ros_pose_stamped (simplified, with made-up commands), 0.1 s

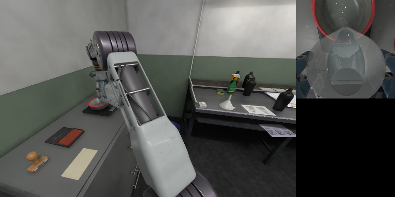R 945 -222 146, -11 -6 -99, 47 -88 0, 111, tips 18 -64 147, 18 63 146, -18 60 147, -18 -59 147. Base. Camera 299 120 466, 57 -67 -48, -76 -65 0
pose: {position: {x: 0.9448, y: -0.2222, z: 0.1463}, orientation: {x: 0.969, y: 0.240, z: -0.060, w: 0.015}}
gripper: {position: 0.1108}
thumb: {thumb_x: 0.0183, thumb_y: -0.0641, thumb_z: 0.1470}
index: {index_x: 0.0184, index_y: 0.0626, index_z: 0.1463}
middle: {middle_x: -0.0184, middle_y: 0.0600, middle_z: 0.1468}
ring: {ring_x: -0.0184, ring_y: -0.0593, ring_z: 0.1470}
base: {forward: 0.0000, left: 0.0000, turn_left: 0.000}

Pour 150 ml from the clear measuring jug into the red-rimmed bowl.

pose: {position: {x: 0.9445, y: -0.2222, z: 0.1479}, orientation: {x: 0.969, y: 0.240, z: -0.064, w: 0.016}}
gripper: {position: 0.0960}
thumb: {thumb_x: 0.0185, thumb_y: -0.0369, thumb_z: 0.1490}
index: {index_x: 0.0184, index_y: 0.0189, index_z: 0.1455}
middle: {middle_x: -0.0184, middle_y: 0.0184, middle_z: 0.1446}
ring: {ring_x: -0.0184, ring_y: -0.0179, ring_z: 0.1445}
base: {forward: -0.0002, left: -0.0001, turn_left: 0.000}
